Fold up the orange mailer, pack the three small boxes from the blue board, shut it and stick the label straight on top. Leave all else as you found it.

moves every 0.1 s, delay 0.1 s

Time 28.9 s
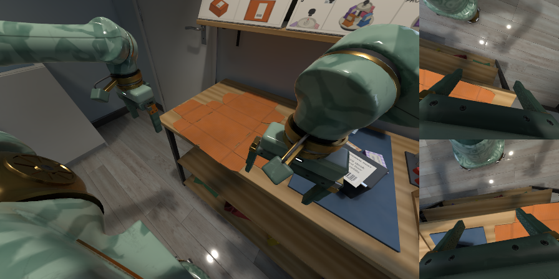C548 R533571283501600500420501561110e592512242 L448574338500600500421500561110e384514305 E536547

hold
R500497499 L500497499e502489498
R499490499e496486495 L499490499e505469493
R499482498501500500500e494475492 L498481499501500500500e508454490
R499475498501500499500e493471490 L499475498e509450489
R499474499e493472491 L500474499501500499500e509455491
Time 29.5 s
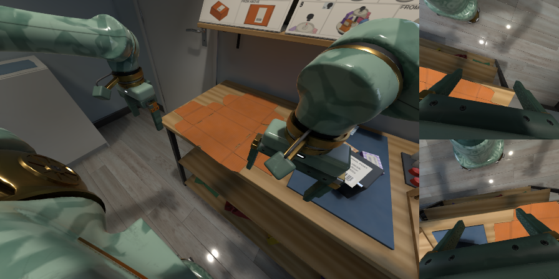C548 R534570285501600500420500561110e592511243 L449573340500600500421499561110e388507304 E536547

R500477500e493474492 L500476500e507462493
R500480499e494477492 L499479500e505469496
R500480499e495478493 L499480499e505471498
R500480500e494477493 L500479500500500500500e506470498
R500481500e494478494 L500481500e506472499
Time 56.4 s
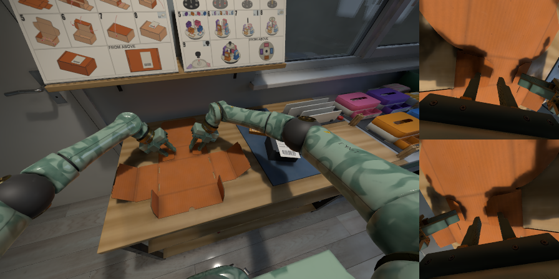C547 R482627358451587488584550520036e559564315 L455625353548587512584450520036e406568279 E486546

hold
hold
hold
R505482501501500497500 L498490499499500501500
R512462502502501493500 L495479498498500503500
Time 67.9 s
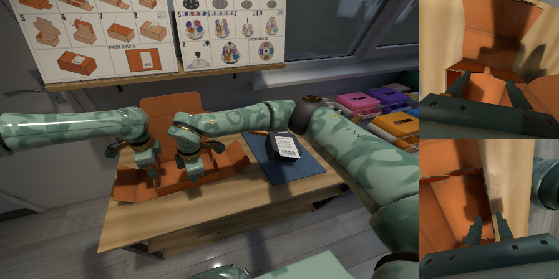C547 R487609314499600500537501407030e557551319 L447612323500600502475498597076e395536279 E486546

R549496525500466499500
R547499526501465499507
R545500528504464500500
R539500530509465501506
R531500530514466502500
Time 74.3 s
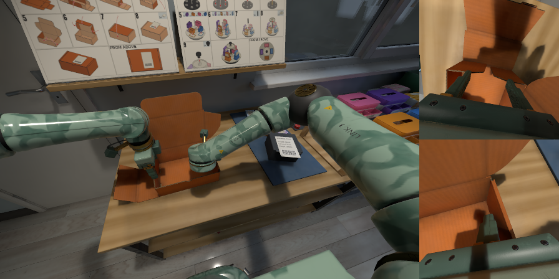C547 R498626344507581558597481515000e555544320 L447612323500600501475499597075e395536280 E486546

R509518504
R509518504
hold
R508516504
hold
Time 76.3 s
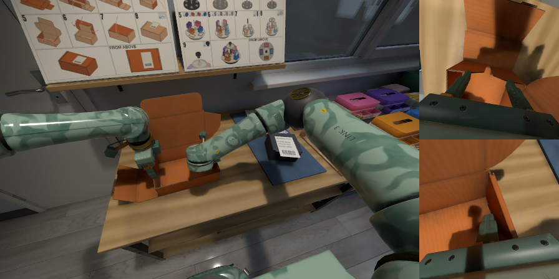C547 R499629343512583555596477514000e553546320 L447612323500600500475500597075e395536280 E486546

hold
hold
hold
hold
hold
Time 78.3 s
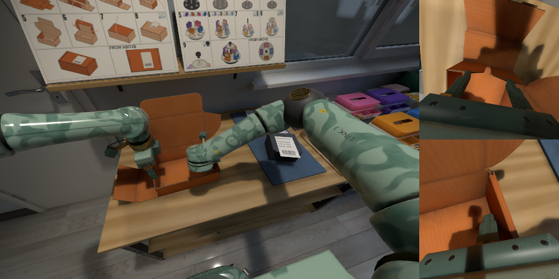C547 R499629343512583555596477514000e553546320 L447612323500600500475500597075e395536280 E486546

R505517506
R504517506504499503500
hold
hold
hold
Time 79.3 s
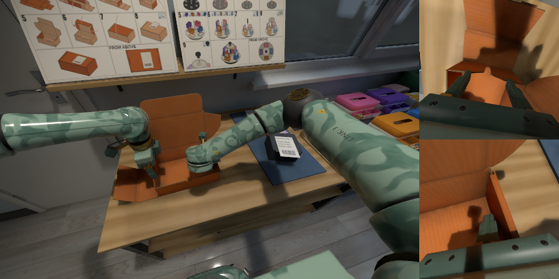C547 R499629343513583555596476514000e553547320 L447612323500600500475500597075e395536280 E486546

R505517506504500502500
R506518506504500501500
R506518506505500500500
R507519506505500499500
hold
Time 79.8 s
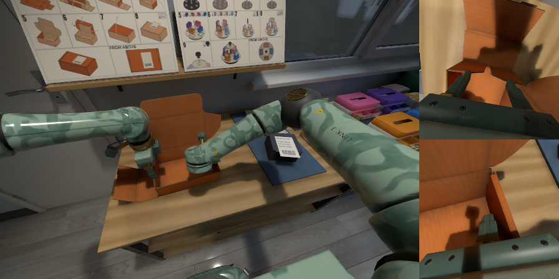C547 R499629344515582556595473515000e551546320 L447612323500600500475500597075e395536280 E486546

hold
hold
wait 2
R502512505503500506500
R498506504502499510500
R494500503501498512500
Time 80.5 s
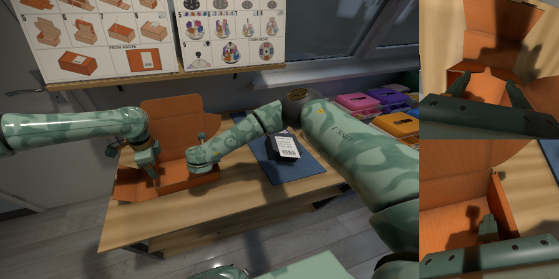C547 R498629343512582555596475516000e552546320 L447612323500600500475500597075e395536280 E486546

R492495502501497512510
R494489501500497509506
R497487500498497506500
R498491500
hold
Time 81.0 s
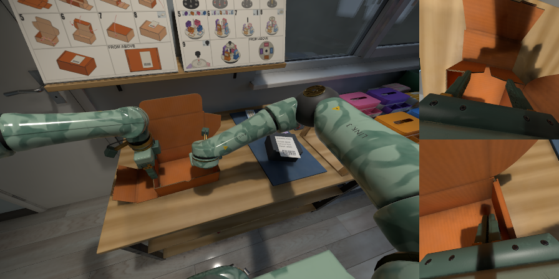C547 R495624342498585553597489520002e560545319 L447612323500600500475500597075e395536279 E486546

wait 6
R500501500
hold
hold
hold
R498485497495498502500 L502498499500498500500
R497468494491496504509 L502488499500500500500
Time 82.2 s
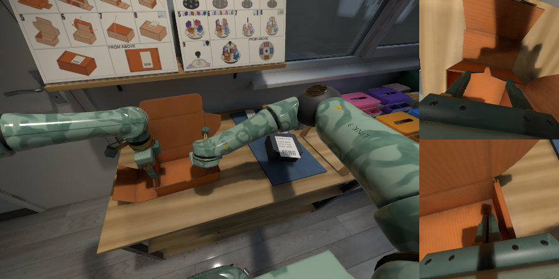C547 R495624342497585553597490521002e560545319 L447612323500600500475500597076e395536279 E486546

R501460493489496505500 L494481497501513501500
R507465492489497503524e523478497 L483481493503527503495
R517483491490498501500 L475488492505533504500
R526503491492499499504 L473495492506534506497
R520522495495500499500 L474498493508534507500
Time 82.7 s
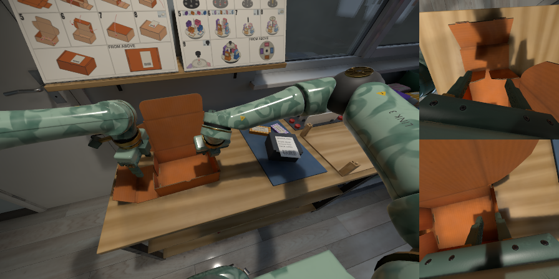C547 R500609337490593536596500527030e573535317 L440604320497600506513494599069e389533274 E486546

R508532498498500499500 L475499494509534507500
R501524499 L475501496510533507500e477508474
R500509499500500500486 L476502498511533507497
L479502499511533507500
R500499500500500500489 L480503500512532507500
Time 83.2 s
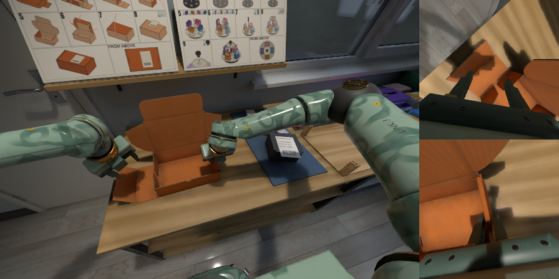C547 R503619336490594533596500527016e576541316 L427604318495596529570483569066e375537260 E486546

L481506502513532507500
R499500500 L482512502513531507500
R500503499 L487526501510524505500
R500506499 L492538500506515503500
L497528499503507501500
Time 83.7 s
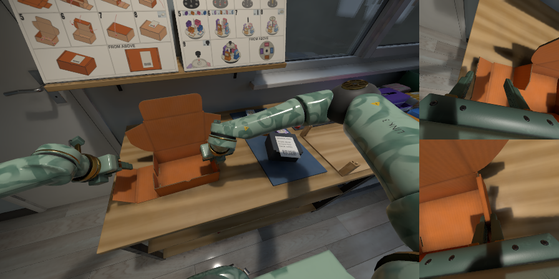C547 R503619337490594533596500527009e576542317 L419610319505588548595481524066e366546244 E486546

R501507499 L499511500
hold
hold
hold
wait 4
L514501502501501499500
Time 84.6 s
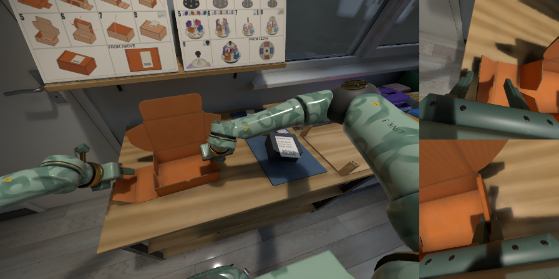C547 R503619337490594533596500527009e576542317 L418618319507586550597481518066e366549242 E486546

L526502503501502497500
L528507504501502495500
L523511505502503494500e506507510
L518511505502504494500
L515507504502503495500
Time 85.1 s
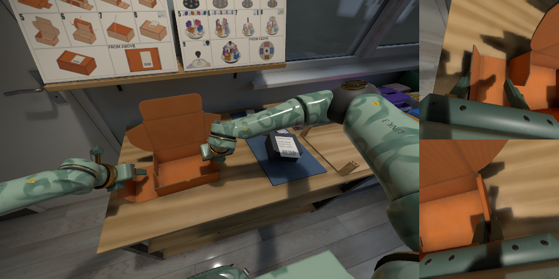C547 R503619337491594533596500527009e576542317 L429621321516584551596474513066e369553247 E486546

L509503502501502496500
L505500501
L505490501501503495500
L508479502503504492500
L512476503502503494500
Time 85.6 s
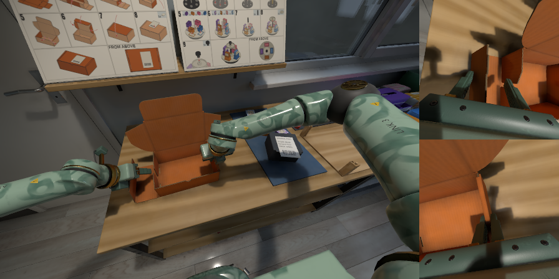C547 R503619337491594533596500527009e576542317 L433619322525582552594466508067e369553248 E486546

L516479504501502497510
L519481505500500500500
L520483506500499501513
L521485507500499501500
L522487508500499502500
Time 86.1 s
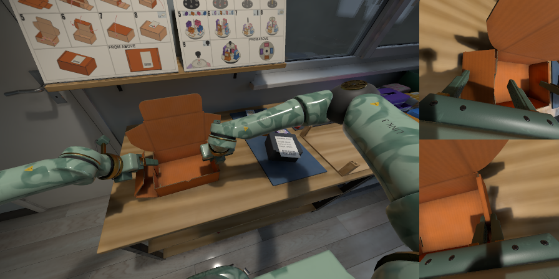C547 R503619337491594533596500527009e576542317 L441609324527581552593464507082e370550251 E486546

L524490509499499503500
L524493509499498503500
L524496509499498503500
L524499509499498504500
L524502509499498504500
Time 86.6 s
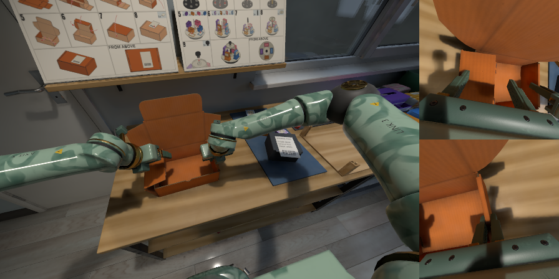C547 R503619337491594533596500527009e576542317 L453605328520583552595470511082e379548264 E486546

L523505508499497504500
L520506508498496506500
L516506507497495508500
L507511505498496508500
L497516502499496507484
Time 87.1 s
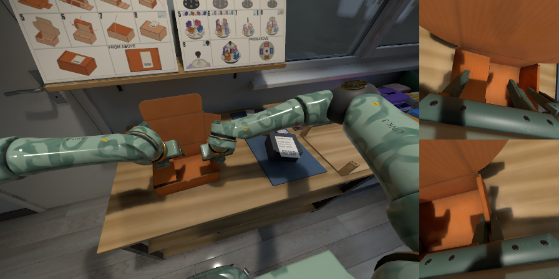C547 R503619337490594533596500527009e576542317 L463607331506587550597483518082e393546278 E486546

L490519501500495508500
L489519500501495508484
L488518500501495509500
L486518500500494510485
L485517500500493511500
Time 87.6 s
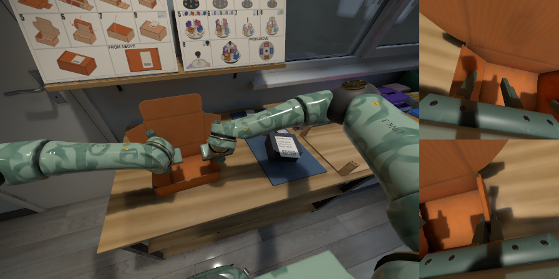C547 R503619337490594533596500527009e576542317 L459616331490586550597497526051e400548281 E486546

L483515498500493512483e514501507
L480514496498493512500
L480513495497493511482
L481512495497494507500
L485511496498497504500
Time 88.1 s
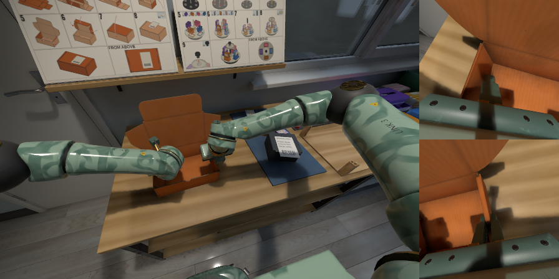C547 R503619337490594533596500527009e575542317 L450623330465582546591518538000e406550285 E486546

L489510497
L494510499
L496511499
L496512499
L496512499
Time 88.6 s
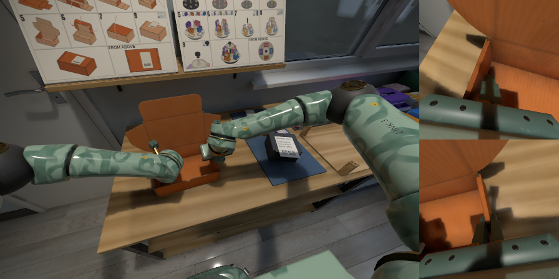C547 R503619337490594533596500527009e575542317 L447627330462581545590520539000e407552285 E486546

L496514499
L495514499499498501500
L495513499499497502500
L495512499500497502500
hold
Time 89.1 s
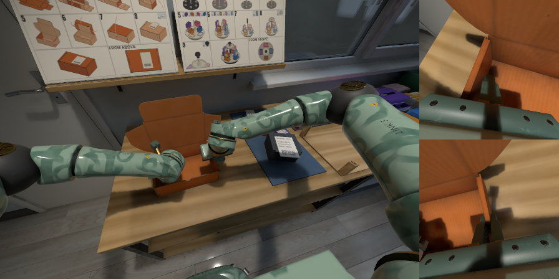C547 R503619337490594533596500527009e575542317 L447628330460581543589523540000e408553285 E486546

L496511500
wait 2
R500510500 L503503503503502495500
R499513501 L510493505504505489500
L512475504502506487500
R500512501499499500500 L510459501497506487510
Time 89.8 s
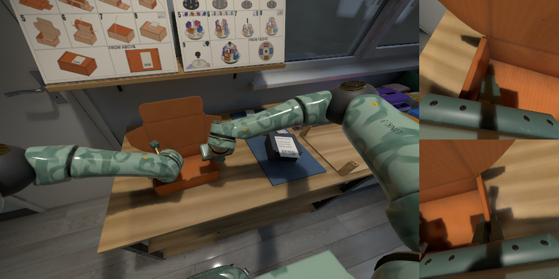C547 R503619337491594533596500527010e575542317 L450627330468583545592516537000e406552284 E486546

R500506501 L508452499494505488500
R500497501499499500519 L503453497494503491512
R500478500499498500500 L492456493493502493500
R500459496500495500509 L479461486493500494511
R501463487500484499500 L470472478493491494500
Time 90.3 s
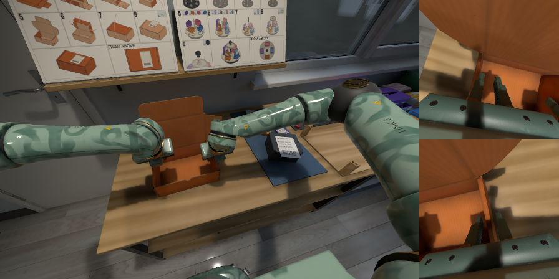C547 R503615337490594532596500529028e576539316 L452604327487591539596501529022e394538278 E486546

R503479480499474499500 L465483472493482493504
R504492478498469499500e519489493 L464492468494475491500
R504497479498470499500 L463496464495470490500
R502499486499481499500 L463497462495468490500
L464498462495468490503
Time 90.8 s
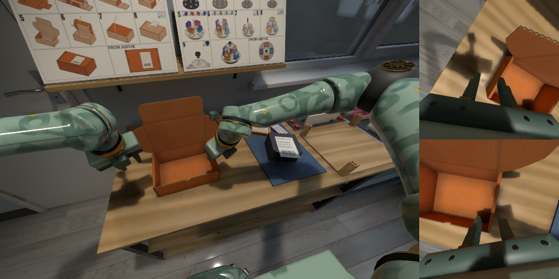C547 R504605328479595524574500567033e585532313 L434595313491596525580492560037e378531263 E486546

R500501499 L464497463495467490500
R500501500500500500500 L466498465495469491500
R500500499 L479498478496481495500
L493500491
L499500499499499500500
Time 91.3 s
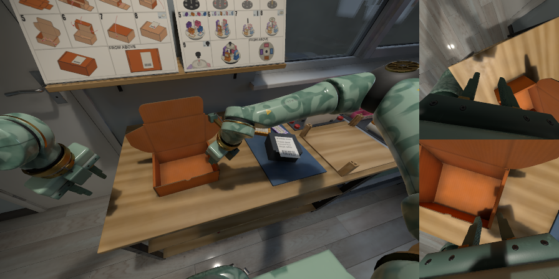C547 R504605327478595522570499571033e586532313 L417594297497599514538488592040e366531242 E486546

hold
hold
hold
L500500499
R501499499
hold
